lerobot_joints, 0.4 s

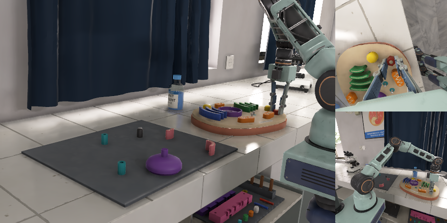R joints 17 49 -53 88 42 64 17, 380 -425 64, 0 0 -100, -99 10 0, 25. Torso joints 437. Base. Camera -204 952 400, 63 -73 -25, -75 -66 5
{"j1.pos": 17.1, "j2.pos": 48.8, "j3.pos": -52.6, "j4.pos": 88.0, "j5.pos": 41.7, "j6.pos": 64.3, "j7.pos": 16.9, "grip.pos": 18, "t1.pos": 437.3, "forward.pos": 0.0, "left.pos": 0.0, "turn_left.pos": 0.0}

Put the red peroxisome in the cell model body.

{"j1.pos": 17.1, "j2.pos": 48.8, "j3.pos": -52.5, "j4.pos": 88.1, "j5.pos": 41.7, "j6.pos": 64.2, "j7.pos": 16.8, "grip.pos": 26, "t1.pos": 437.4, "forward.pos": -0.2, "left.pos": 0.1, "turn_left.pos": 0.0}
